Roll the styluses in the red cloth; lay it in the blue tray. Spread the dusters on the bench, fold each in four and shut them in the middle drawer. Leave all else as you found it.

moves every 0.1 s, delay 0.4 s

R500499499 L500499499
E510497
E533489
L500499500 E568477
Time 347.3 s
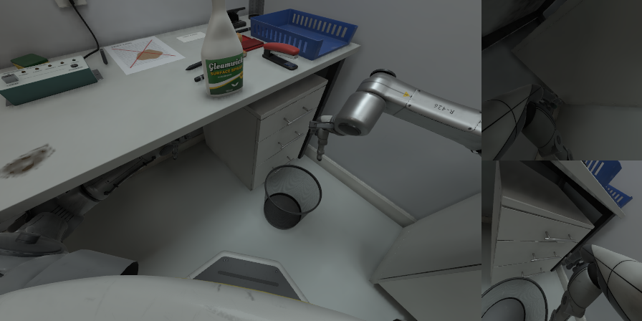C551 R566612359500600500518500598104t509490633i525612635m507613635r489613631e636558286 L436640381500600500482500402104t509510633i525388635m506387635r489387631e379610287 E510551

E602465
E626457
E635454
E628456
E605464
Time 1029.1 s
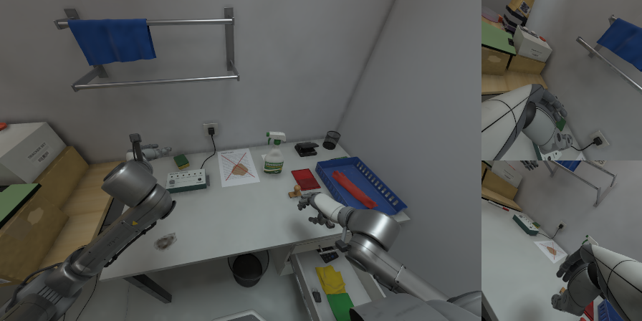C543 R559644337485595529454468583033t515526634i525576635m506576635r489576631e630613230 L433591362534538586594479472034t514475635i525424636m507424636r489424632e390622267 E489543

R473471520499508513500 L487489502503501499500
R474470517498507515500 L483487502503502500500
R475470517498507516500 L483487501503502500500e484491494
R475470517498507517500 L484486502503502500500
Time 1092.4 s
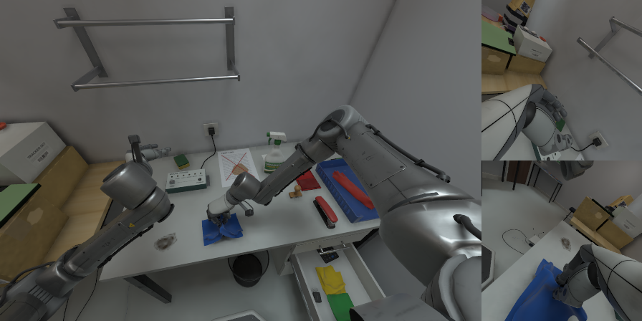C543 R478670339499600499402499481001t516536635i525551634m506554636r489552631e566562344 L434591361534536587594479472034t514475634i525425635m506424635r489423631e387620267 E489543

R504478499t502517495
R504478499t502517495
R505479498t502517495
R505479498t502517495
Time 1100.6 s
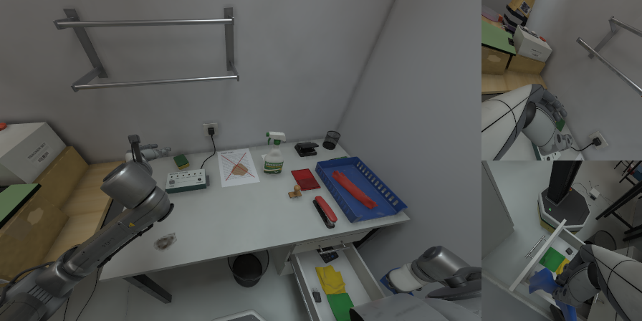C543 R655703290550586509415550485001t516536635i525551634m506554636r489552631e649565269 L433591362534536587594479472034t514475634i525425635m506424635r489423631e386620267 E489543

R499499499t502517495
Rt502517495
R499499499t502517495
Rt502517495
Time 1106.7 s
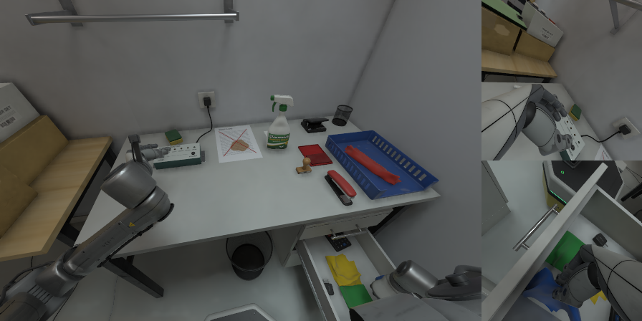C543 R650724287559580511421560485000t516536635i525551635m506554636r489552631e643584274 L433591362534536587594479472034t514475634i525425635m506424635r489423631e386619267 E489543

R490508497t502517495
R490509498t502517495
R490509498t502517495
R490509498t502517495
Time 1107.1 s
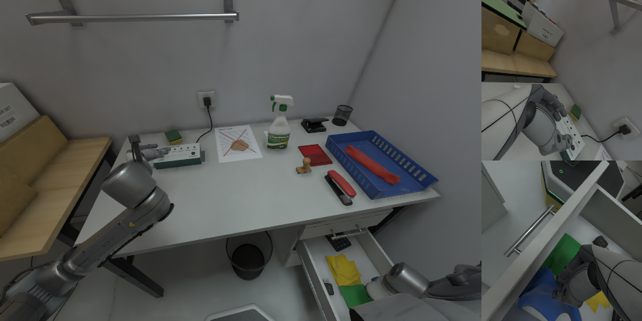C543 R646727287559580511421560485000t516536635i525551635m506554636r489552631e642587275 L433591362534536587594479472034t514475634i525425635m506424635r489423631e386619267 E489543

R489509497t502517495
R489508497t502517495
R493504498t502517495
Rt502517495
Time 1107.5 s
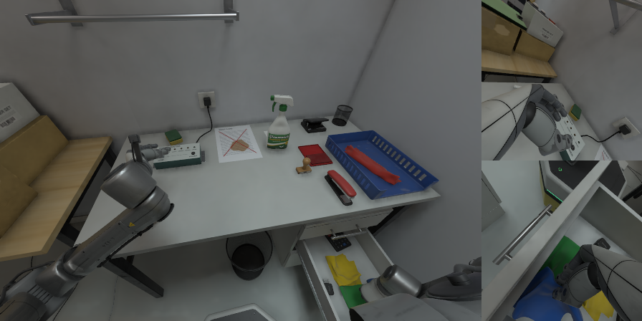C543 R642731286559580511421560485000t516536635i525551635m506554636r489552631e640591276 L433591362534536587594479472034t514475634i525425635m506424635r489423631e386619267 E489543

Rt502517495
Rt502517495
Rt502517495
Rt502516495m500496498
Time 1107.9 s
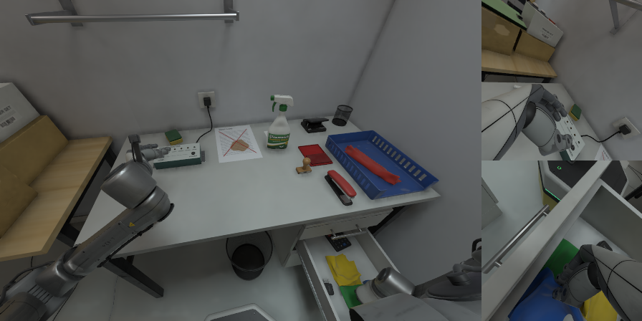C543 R639734285559580511421560485000t516536635i525551635m506554636r489552631e638594277 L433591362534536587594479472034t514475634i525425635m506424635r489423631e386619267 E489543

Rt501509497i500503500m501504499r499507501
Rt499496499i501516502m500510499r499519502
Rt498488499i501524501m500524501r500521501
Rt498485499i500523499m500519500r501514499
Rt498490500r501508499
Rt499497500r500506499
hold
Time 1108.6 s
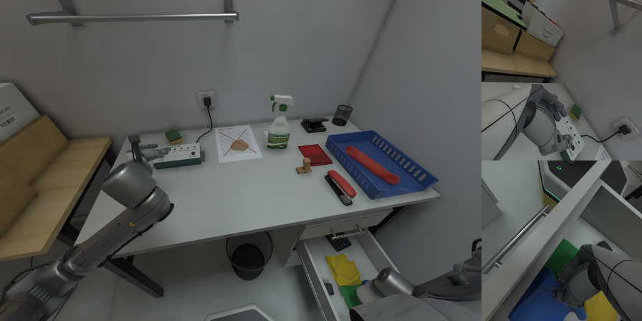C543 R639734285559580511421560485003t516537634i525555636m507559635r488559632e638594277 L433591362534536587594479472034t514475634i525425635m506424635r489423631e386619267 E489543

hold
hold
R499499500
hold
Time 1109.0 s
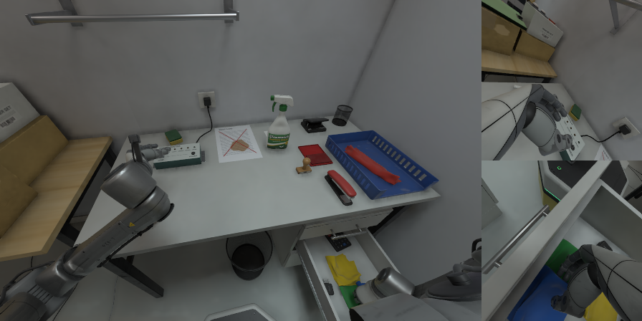C543 R639734285559580511421560485038t514523634i525577635m506578635r489576631e638594277 L433591362534536587594479472034t514475634i525425635m506424635r489423631e386619267 E489543

R499498499
R498498499
R498498499
R497499499500500501500
R498499499
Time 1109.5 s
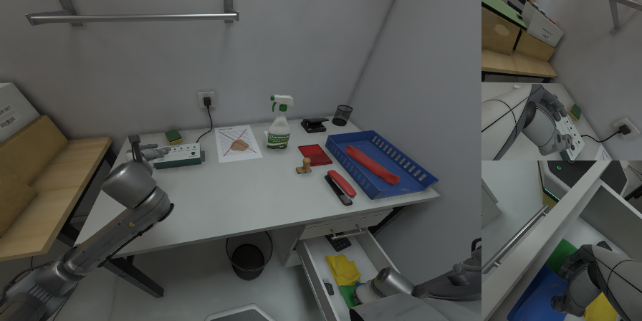C543 R638734285559580511421560485038t514524634i525578635m507578635r489578631e638594277 L433591362534536587594479472034t514475634i525425635m506424635r489423631e386619267 E489543

R498499499500500501500
R497497499
R497491499500500502500
R498486500500500503500
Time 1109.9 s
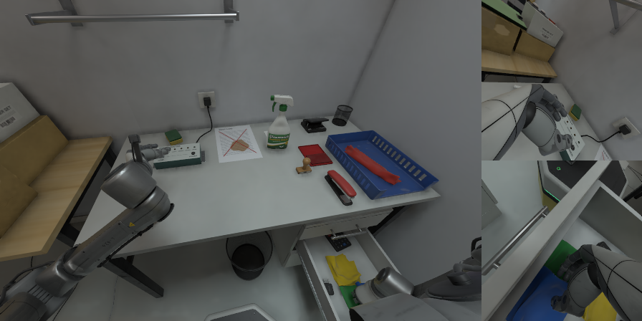C543 R638734285558580511421559485038t514524634i525578635m507578635r489578631e638594277 L433591362534536587594479472034t514475634i525425635m506424635r489423631e386619267 E489543

R500484500500500504500
R499485499499500504500
R500490499
hold
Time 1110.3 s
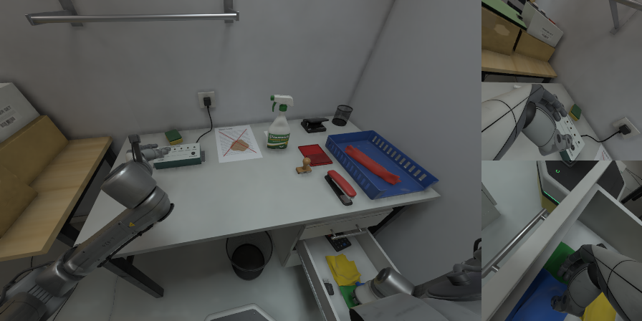C543 R636733285557582510420558485038t514524634i525578635m507578635r489578631e639592277 L433591362534536587594479472034t514475634i525425635m506424635r489423631e386619267 E489543

hold
hold
R500488503500505505500t500502500i500499500m500499500r500499500
R500476506499510510500t500503500i500500501m500500501r500498500
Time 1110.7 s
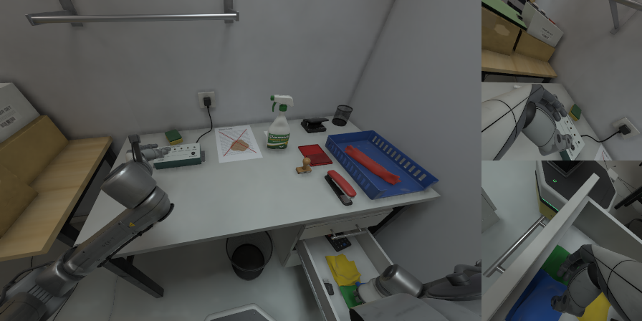C543 R636727285553584510417554484038t514524634i525578635m507578635r489578631e641587275 L433591362534536587594479472034t514475634i525425635m506424635r489423631e386619267 E489543

R501470508499512513500t501507499i500498500m500499500
R500472509499512513500t500502500m500498500r500498500
R502480510501513511500t500501500m500499500
R502489510502514508500t500504499i500497499m500498499
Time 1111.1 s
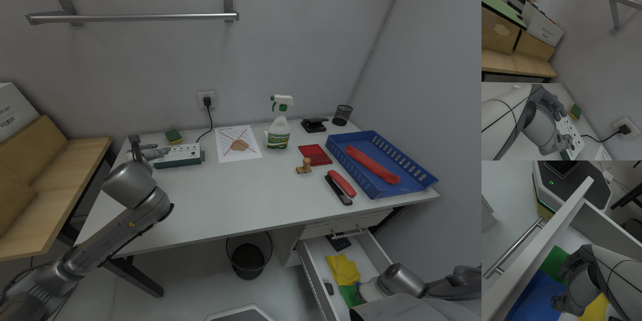C543 R636725285550586507414550488036t514525634i525577635m507577635r489578631e642586274 L433591362534536587594479472034t514475634i525425635m506424635r489423631e386619267 E489543

R502495508502515507500t500499500i500501500m500499500
R502495509502515506500t500503500i500499500
R502495509502514506500t500505499i500498500m500498500
R502495508502514505500t500506499
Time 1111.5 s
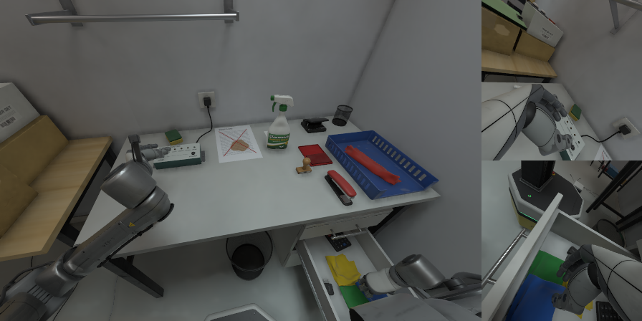C543 R636716289536593499407536504032t515528634i525576635m506576635r489575631e647578266 L433591362534536587594479472034t514475634i525425635m506424635r489423631e386619267 E489543

R502496507502515505500t499496501i500500501m500500501
R502495508502515506500t499493501m500501500
R502495508502514506500m500501500
R503496509502514505500t500498500i500499500m500499500r500499500
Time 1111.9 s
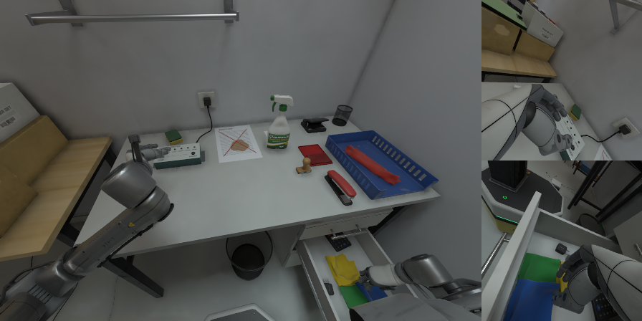C543 R636714292526596494407527524025t516533633i525574635m506574635r489575631e648579261 L433591362534536587594479472034t514475634i525425635m506424635r489423631e386619267 E489543

R503500509503516504500m500499500
R503504510503518503500
R503507509503518503500
R504507510504518503500
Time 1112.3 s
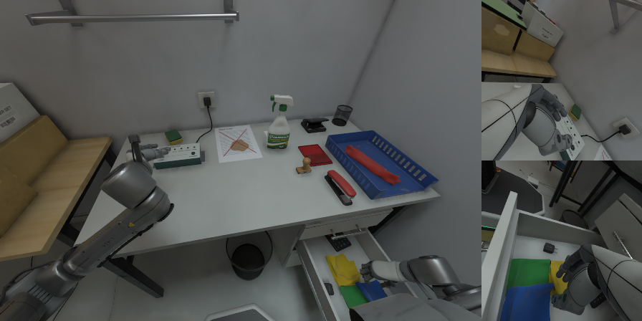C543 R637713296517598492412519543031t515527634i525575636m506575635r489575631e648580257 L433591362534536587594479472034t514475634i525425635m506424635r489423631e386619267 E489543

R504507511504518503500
R503507510504518502500
R503507511503519502500
R503507510503518502500
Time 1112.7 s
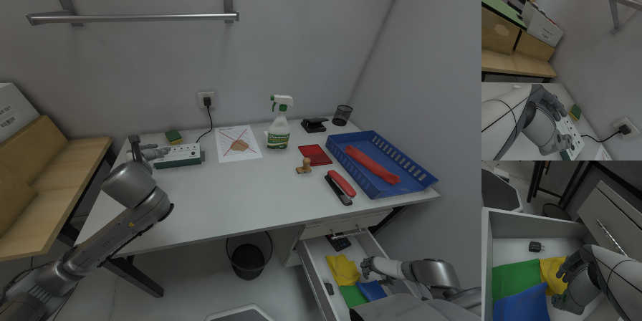C543 R638715300509599492425513565030t515527634i525574636m506574635r489574631e647584252 L433591362534536587594479472034t514475634i525425635m506424635r489423631e386619267 E489543

R503508509503515501500
R502510507502512500500
R502511507502510500500
R501511507502509500500
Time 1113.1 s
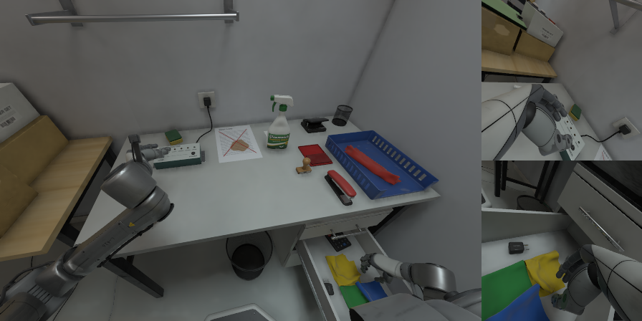C543 R640718305503600494444507582030t515527634i525574636m506574635r489574631e645591246 L433591362534536587594479472034t514475634i525425635m506424635r489423631e386619267 E489543

R500507504
hold
hold
hold
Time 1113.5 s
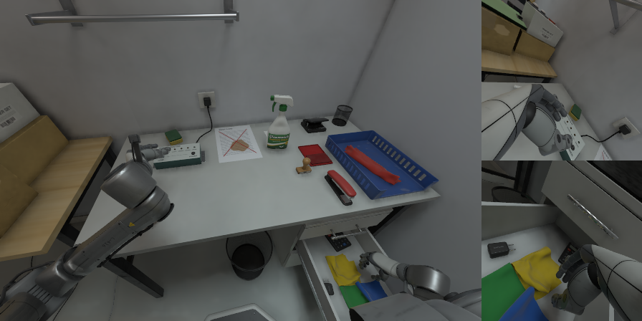C543 R641722308501600496458504591030t515527634i525574636m506574635r489574631e642598243 L433591362534536587594479472034t514475634i525425635m506424635r489423631e386619267 E489543

R499500499t500501500i500499500r500499500
R499502499499501500500t500505499i500496499m500499499
R499504500t500501500i500499500m500499500
R499505500499500499500t500501500i500499500
R498505499t500499501i500502501
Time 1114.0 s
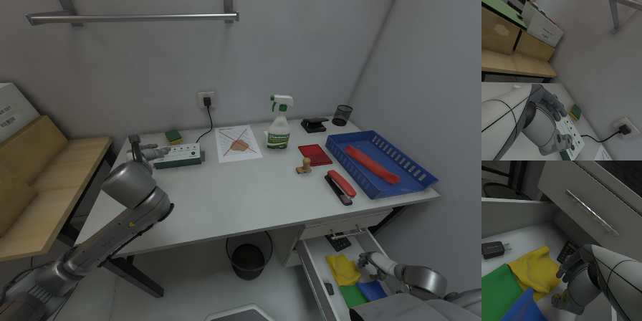C543 R641724309501600497461503592030t515527634i525574636m506574635r489574631e640601242 L433591362534536587594479472034t514475634i525425635m506424635r489423631e386619267 E489543

R498505499499500499500i500501500
R498505499
R499504500499500500500
R499504500
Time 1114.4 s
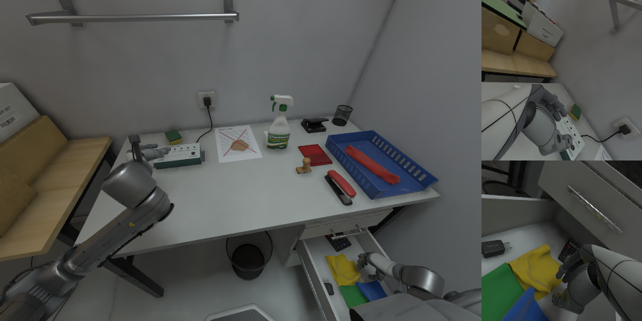C543 R641726309502600496462505592026t515529634i525572635m506573635r489573631e639602243 L433591362534536587594479472034t514475634i525425635m506424635r489423631e386619267 E489543

R499504500499500499500
R498505498
R499505499499500499500
R499505500
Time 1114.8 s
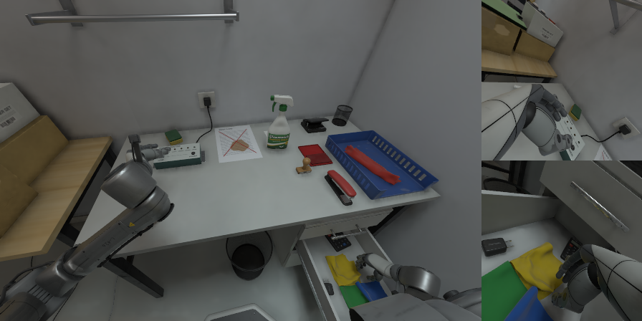C543 R640728309502600494462506592027t515529634i525573635m506573635r489573631e638604244 L433591362534536587594479472034t514475634i525425635m506424635r489423631e386619267 E489543

R498505500499500499500
R498505499
R499505499499500499500
R499505499499500500500
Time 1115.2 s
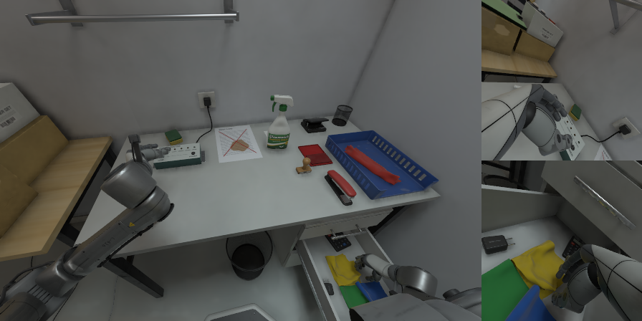C543 R640731309503600493462508592027t515529634i525573635m506573635r489573631e637605245 L433591362534536587594479472034t514475634i525425635m506424635r489423631e386619267 E489543

R499505499499500500500
R499504500
R499505499
R498505500
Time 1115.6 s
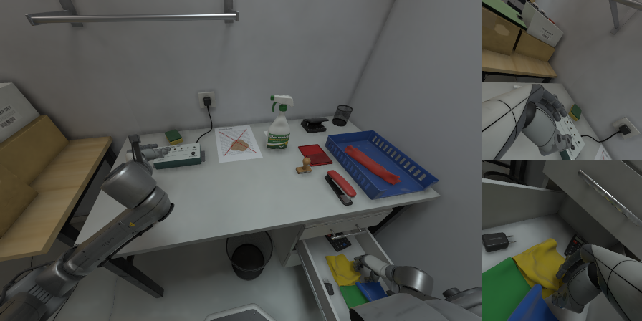C543 R639733309504600492462509592027t515529634i525573635m506573635r489573631e636607247 L433591362534536587594479472034t514475634i525425635m506424635r489423631e386619267 E489543

R499505500
R499504500
R499504499
R499505499
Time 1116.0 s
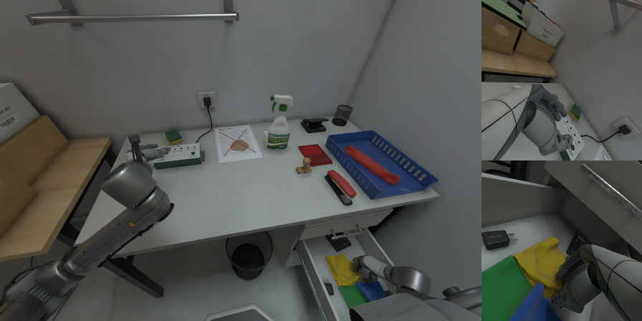C543 R639736309504600491462510592027t515529634i525573635m506573635r489573631e635609248 L433591362534536587594479472034t514475634i525425635m506424635r489423631e386619267 E489543

R499505499
hold
hold
hold
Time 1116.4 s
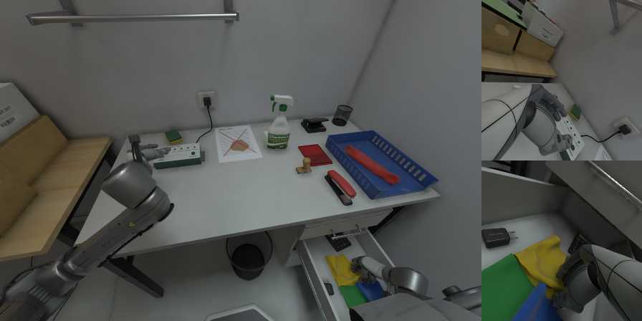C543 R639738309504600491462510592027t515529634i525573635m506573635r489573631e633611249 L433591362534536587594479472034t514475634i525425635m506424635r489423631e386619267 E489543

hold
hold
R501499500
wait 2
Rt500501500r500501500
Rt501505500i500496500m500496500r500497500
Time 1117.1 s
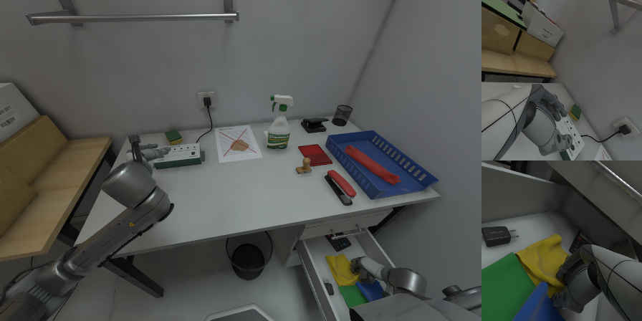C543 R639739309504600491462510592027t515529634i525573635m506573635r489573631e632613250 L433591362534536587594479472034t514475634i525425635m506424635r489423631e386619267 E489543

Rt501506500i500495500m500495500r500496500
Rt501505500i500495500m500495500
Rt501505500i500495500m500495500r500496500
Rt501504500i500495500m500495500r500496500
Rt501504500i500495500m500495500r500496500
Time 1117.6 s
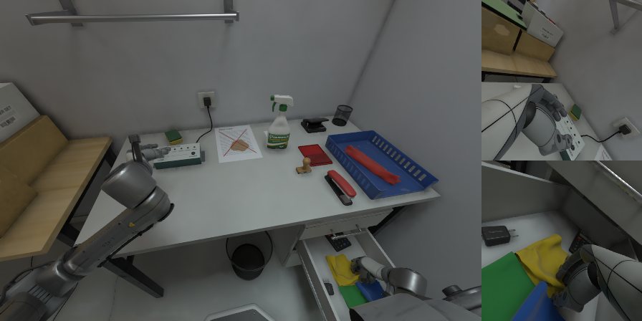C543 R639739309504600491462510592023t515532634i525571635m506571635r489572631e632613250 L433591362534536587594479472034t514475634i525425635m506424635r489423631e386619267 E489543

Rt501505500i500494500m500495500r500496500
Ri500494500m500495500r500496500
Rt501505500i500494500m500495500r500496500
Rt501505500i500494500m500495500r500496500
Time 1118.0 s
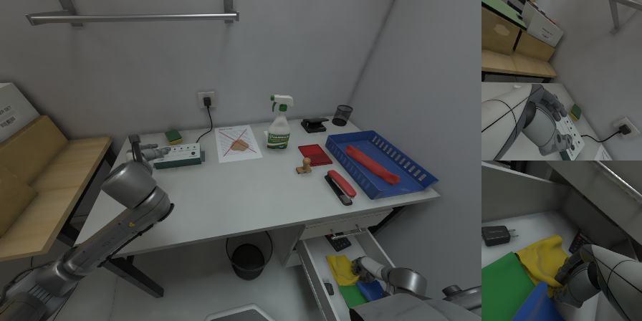C543 R639739309504600491462510592010t516538634i525564636m506564635r489567631e632613250 L433591362534536587594479472034t514475634i525425635m506424635r489423631e386619267 E489543

Rt501505500i500493499m500494500r500496500
Rt501507499i499493498m500494499r500496500
Rt501505499i499495499m500498499r500495500
Rt502511497i498493498m500497498r500493500
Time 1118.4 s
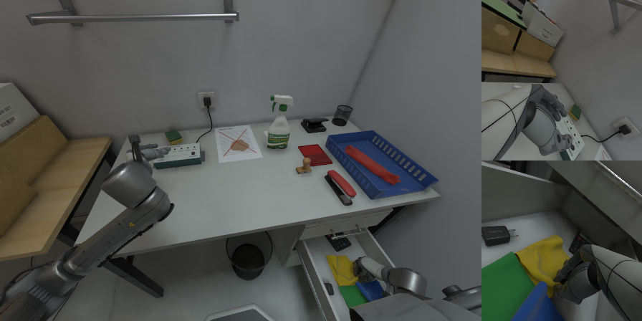C543 R639739309504600491462510592001t517542635i525559636m506559636r489562631e632613250 L433591362534536587594479472034t514475634i525425635m506424635r489423631e386619267 E489543

Rt502515495i497491497m499495497r500494500
Rt502518494i497490496
Rt502517494
Rt502517494
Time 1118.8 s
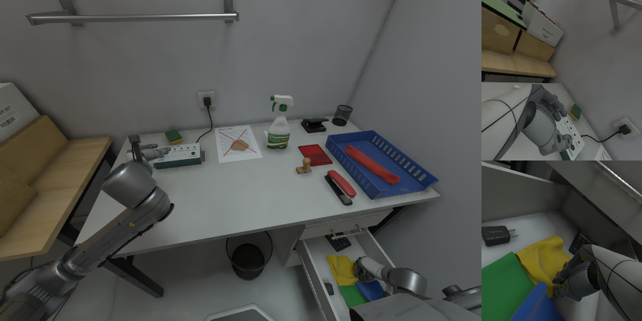C543 R639739309504600491462510592000t517541636i526556636m507557637r489557631e632613250 L433591362534536587594479472034t514475634i525425635m506424635r489423631e386619267 E489543

Rt502517494
Rt502517494
Rt502517494
R500497499499501499500t502517494
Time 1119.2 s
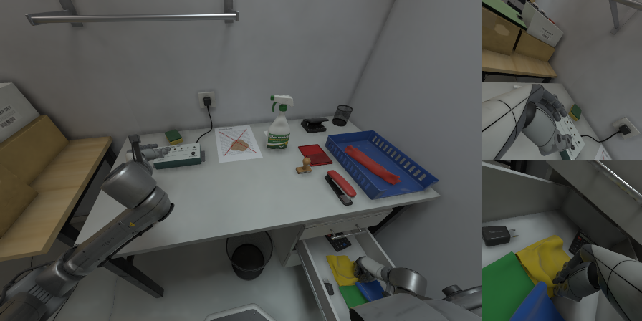C543 R639739309504600491462510592000t517542635i526556636m506557636r489552631e632613250 L433591362534536587594479472034t514475634i525425635m506424635r489423631e386619267 E489543

R501495497498503499500t502517494
R502493496498504499500t502517494
R501493496498505499500t502517494
R501494495498505499500t502517494
R502496495498506500500t502517494
R502498493499506500500t502517494
R502498494499507499500t502517494
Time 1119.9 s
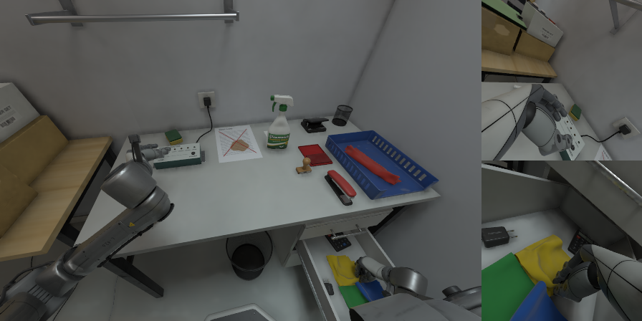C543 R639738308504599489465512593000t517542635i526556636m506557636r489552631e633611249 L433591362534536587594479472034t514475634i525425635m506424635r489423631e386619267 E489543

R501499494499507499500t502517494
R502499494498507499500t502517494
R501499495t502517494
R500499497500502500500t502517494
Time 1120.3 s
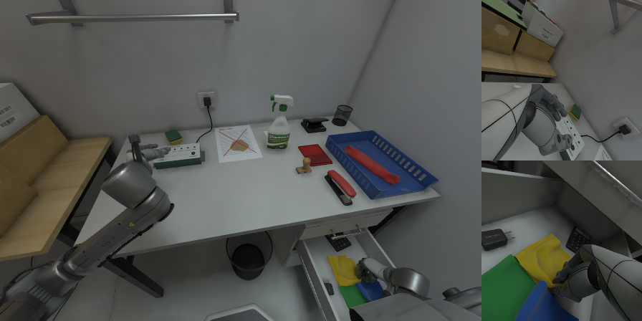C543 R640737306504599486473515595000t517542635i526556636m506557636r489552631e634610246 L433591362534536587594479472034t514475634i525425635m506424635r489423631e386619267 E489543

R500499499t502517494
Rt502517494
Rt502517494
Rt502517494
